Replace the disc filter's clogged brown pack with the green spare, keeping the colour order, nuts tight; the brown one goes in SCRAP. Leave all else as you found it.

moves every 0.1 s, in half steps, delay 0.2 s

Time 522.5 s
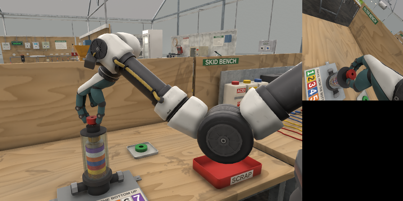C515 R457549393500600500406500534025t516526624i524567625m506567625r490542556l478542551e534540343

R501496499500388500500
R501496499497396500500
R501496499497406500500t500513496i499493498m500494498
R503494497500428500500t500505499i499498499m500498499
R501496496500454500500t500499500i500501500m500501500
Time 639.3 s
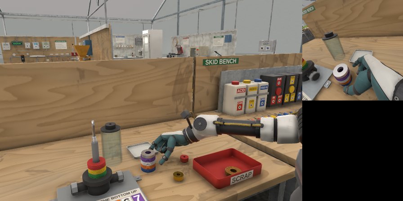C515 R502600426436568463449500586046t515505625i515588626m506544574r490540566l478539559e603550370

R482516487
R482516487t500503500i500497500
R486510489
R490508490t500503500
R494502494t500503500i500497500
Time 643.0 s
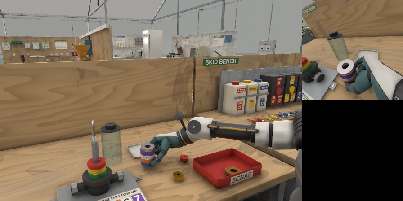C515 R497599423436568463449500586031t515514624i515576625m506545562r490543556l478542551e600552367

R492436491
R480416483
R470406476
R461400469
R452402463
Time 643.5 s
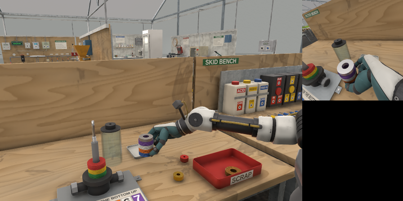C515 R495587422436568463450500586031t515514624i515576625m506545562r490543556l478542551e602551369

R445406459
R441410454
R438416452
R435420449
R434426447
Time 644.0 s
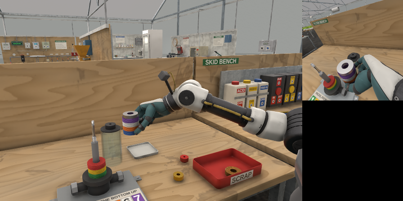C515 R480560411436568463450500586031t515514624i515576625m506545562r490543556l478542551e588553366

R432432446
R438448452
R448464459
R459482467
R470496473
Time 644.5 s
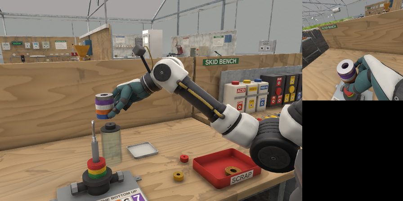C515 R465545399436568463450500586031t515514624i515576625m506545562r490543556l478542551e566554357

R483506483
R494508491
R500506497
hold
hold
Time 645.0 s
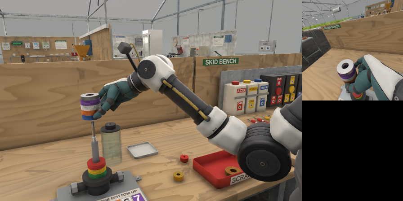C515 R458545394437568463449500586031t515514624i515576625m506545562r490543556l478542551e558554350

hold
R500506497
R500520497
R501536499
R501546499
R501554499
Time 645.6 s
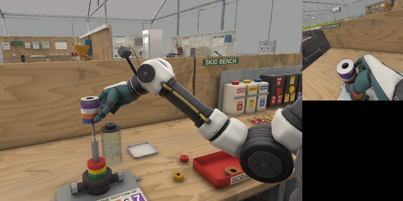C515 R458548394436568463450500586031t515514624i515576625m506545562r490543556l478542551e559555349

R500554497
R501544496
R501530496t503519497i502483497
R501522496
R500520497
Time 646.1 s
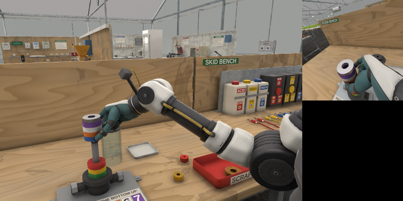C515 R458563394437568463449500586031t515514624i515576625m506545562r490543556l478542551e563558346

R501520499500502500500
R501524499
R499522496
R499520496
R500518497
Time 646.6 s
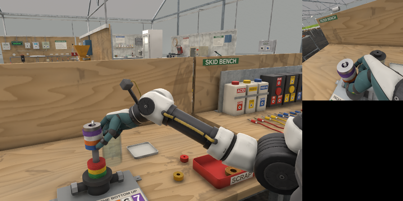C515 R458569394436568463450500587031t516514624i515576625m506545562r490543556l478542551e564559345

R500520497
R499520499
R499520499
R500520497
R499520496
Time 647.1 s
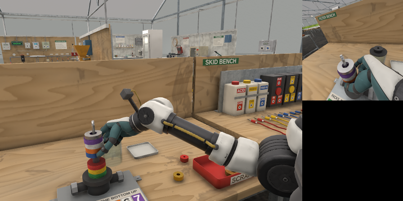C515 R458574394436568463450500587031t516514624i515576625m506545562r490543556l478542551e565559344

R499516499
R500512497t501514498i501486498
Rt500505500i500495500
Rt500499500i500501500
Rt501497500i501503500
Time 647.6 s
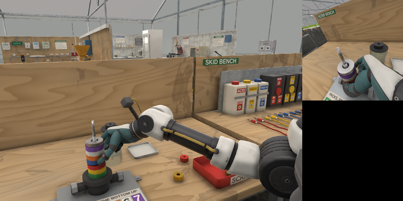C515 R458580394436567463450500587031t515514624i514576625m506545562r490543556l478542551e566559343

R499498499t501495500i501505500
Rt501490500i501512500m500499505r500498504l500498504
Rt500492500i500509500m500499506r500499503l500499503
Rt500497500m500501507r500498506l501498506
R503496497t500495500i500506500m500500506r500499504l501500503
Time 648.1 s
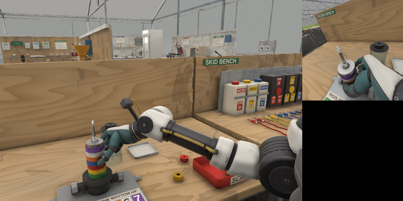C515 R457580394436567463450500587044t516506625i515586626m506544565r490542558l478540553e566559343

R507492499t500494500i500507500m500500505r500500504l500500503
R513484504t499495500r500500502l500500502
R523472511m500500502r500500502
R531464514r500500502l501500501
R534464514r500500502l501500501
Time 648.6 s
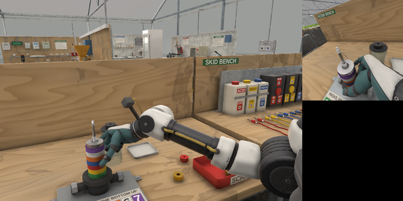C515 R459578395436568463450500587056t515498625i515595626m506544573r490541564l478540558e568559345

R530468513
R520474509r500499501
R513482504
hold
hold
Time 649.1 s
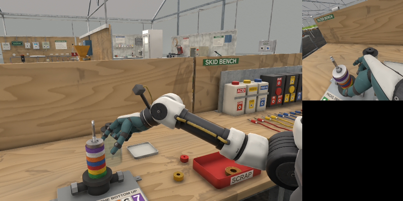C515 R466571399436568463450500587056t515498625i515595626m506544574r490540566l479539559e574559350

hold
Rt500499500i500501500m500500501
Rt500497500i502504500m499501512
Rt500494499i505507499m498511532
Rt500492499i507508499m499541546
Rt500493499i506506499m501554536
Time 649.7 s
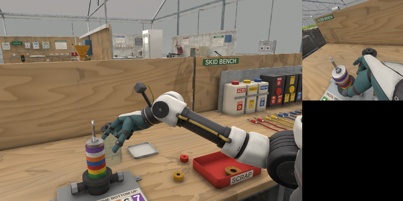C515 R467571399436568463450500587060t515496625i516599626m506544583r490540566l479539559e574559350

Rm502543517
Rm502526502
Rm500512499
hold
hold
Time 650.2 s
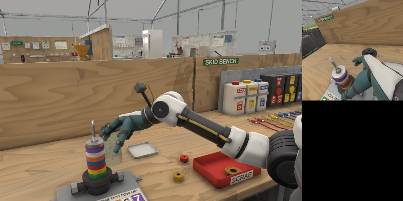C515 R466571399436568463450500587096t515488623i523606624m506600626r490540566l479539559e574559350

R513500499501496499500t500508501i500496501m500495500
R527504502504492496500t500516501i500488501m500488500
R541508504507486490500t500515501i500487501m500488500
R549510505509482486500t500512500i500489500m500488500
R555512505511476483500t500513500i500490500m500488500
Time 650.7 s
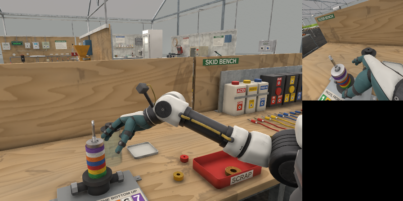C515 R469572400438569463448500585088t515496624i523600626m506600625r490540566l479539559e577559352

R554514503514472480500t500507500i500490500m500488500
R552514505517470480500t500506500i500491500m500495500
R551514503517472483500i500496500m500495500
R551516503518472485500t501500500i501500500m500499500
R552516502520470483500t501506499i500498499m500496499r500500499
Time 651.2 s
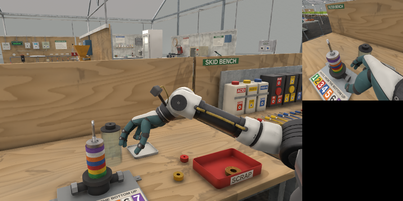C515 R485577402460583460429500570053t515513624i523581626m506582625r490540566l479539559e590555363

R554518503520470483500t500502500m500499500r500500499
R552518502520470486500t500509499i500495499m500495499r500500498l500500499
R551520500521470487500t500498500i500500501m500500501r500500501l500500501
R549520502523472489500i500501501r500500501
R549522502523472489500
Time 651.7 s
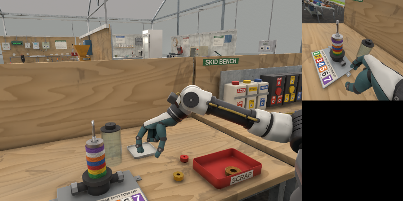C515 R500582403482593469412500548042t515520624i523577625m506577625r490540565l479540559e600551369

R551524500524470490500
R550528499526470492500
R548530500524472493500
R542534500521474496500
R537536500518478496500
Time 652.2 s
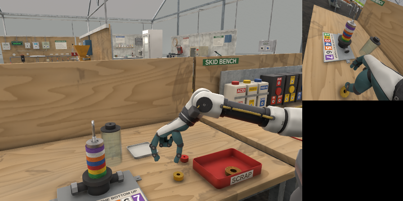C515 R514590405497599488403500523048t515515624i523579626m506579626r490540566l479539560e612547370

R524534499514486497500
R513524499507492499500
R503512497503496500500
hold
hold
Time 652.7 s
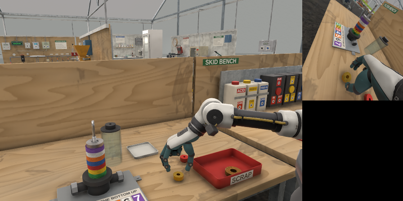C515 R521598405500600500400500509048t515515624i523579626m506579626r490540566l479539560e616547368

hold
R500504497
R501512499
R501520499
R500520497t500504501i500496500m500495500
R500518497t500505500i500497499m500497499r500500499l500500499
